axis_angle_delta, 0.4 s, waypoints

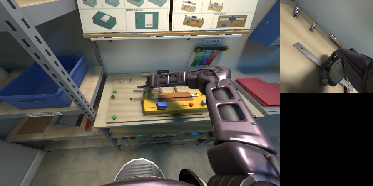R 604 -97 23, 0 0 -100, 100 -6 0, 14, tips 14 21 91, 14 58 91, 5 37 62, -8 34 55, -18 33 50. Base. Camera 130 -7 543, 66 -4 -75, -7 -100 0

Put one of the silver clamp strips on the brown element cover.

position: 0.0 0.1 -0.1; gripper: 0.7; thumb: 0.0 0.5 0.0; index: 0.0 -0.5 0.0; middle: 0.0 0.0 0.0; ring: 0.0 0.0 0.0; little: 0.0 0.0 0.0
base: 0.0 0.0 0.0
